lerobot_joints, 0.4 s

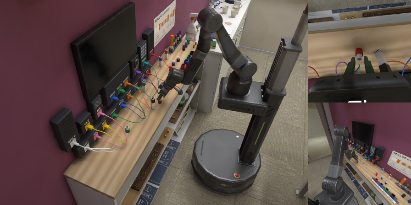R joints -30 47 109 -75 17 113, 542 189 47, 42 -8 -90, 18 98 0, 26. Torso joints 523. Base. Camera 271 1387 1113, 19 -72 -67, -97 -25 0
{"j1.pos": -30.2, "j2.pos": 47.0, "j3.pos": 109.0, "j4.pos": -75.5, "j5.pos": 16.8, "j6.pos": 112.6, "grip.pos": 24, "t1.pos": 523.0, "forward.pos": 0.0, "left.pos": 0.0, "turn_left.pos": 0.0}

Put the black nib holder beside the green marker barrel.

{"j1.pos": -32.6, "j2.pos": 41.4, "j3.pos": 110.3, "j4.pos": -62.4, "j5.pos": 19.3, "j6.pos": 101.2, "grip.pos": 24, "t1.pos": 523.1, "forward.pos": 0.0, "left.pos": 0.2, "turn_left.pos": 0.0}
